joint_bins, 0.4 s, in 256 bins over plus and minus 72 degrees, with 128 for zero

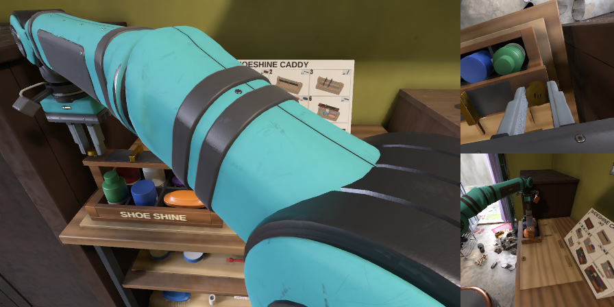R joints -68 30 58 0 92 53, 392 824 965, 0 0 -100, -27 96 0, 27. Camera 98 366 1245, 77 32 -55, 38 -92 -1

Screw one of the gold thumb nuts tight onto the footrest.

128 128 128 128 128 208 2
